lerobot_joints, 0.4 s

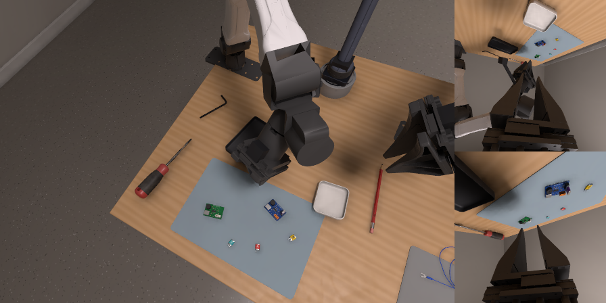R joints 48 21 91 49 124 61, 388 -30 86, 60 -18 -78, 31 95 2, 26. L joints 15 -31 120 52 57 -41, 284 171 192, 37 -66 -66, 90 42 9, 26. Camera 569 61 625, -33 -30 -89, -54 84 -9
{"right_j1.pos": 48.1, "right_j2.pos": 21.0, "right_j3.pos": 90.8, "right_j4.pos": 49.5, "right_j5.pos": 124.2, "right_j6.pos": 60.7, "right_grip.pos": 35, "left_j1.pos": 14.8, "left_j2.pos": -30.6, "left_j3.pos": 120.0, "left_j4.pos": 51.9, "left_j5.pos": 57.2, "left_j6.pos": -41.1, "left_grip.pos": 35}

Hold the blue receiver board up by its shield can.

{"right_j1.pos": 49.9, "right_j2.pos": 32.0, "right_j3.pos": 77.1, "right_j4.pos": 56.4, "right_j5.pos": 124.3, "right_j6.pos": 62.5, "right_grip.pos": 35, "left_j1.pos": 7.6, "left_j2.pos": -30.5, "left_j3.pos": 124.2, "left_j4.pos": 49.8, "left_j5.pos": 45.0, "left_j6.pos": -56.8, "left_grip.pos": 35}
